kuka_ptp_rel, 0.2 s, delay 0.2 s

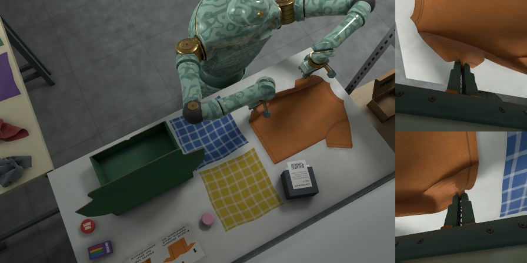R joints 120 26 -90 114 -106 110 -128, 434 -67 867, -16 0 -99, 1 -100 0, 4. L joints 141 48 -102 123 154 -110 108, 432 189 925, -9 0 -100, 0 -100 0, 4. Torso joints 137. Base. Camera 938 -533 2210, -35 13 -93, 44 89 -5

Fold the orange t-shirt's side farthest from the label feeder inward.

R: PTP_REL {A1 -0.40, A2 -0.78, A3 -1.07, A4 -4.84, A5 2.27, A6 2.10, A7 -3.29}
R: GRIP(6.4)
L: PTP_REL {A1 -1.79, A2 -0.41, A3 0.43, A4 -2.41, A5 -1.46, A6 -0.43, A7 -3.19}
L: GRIP(6.0)
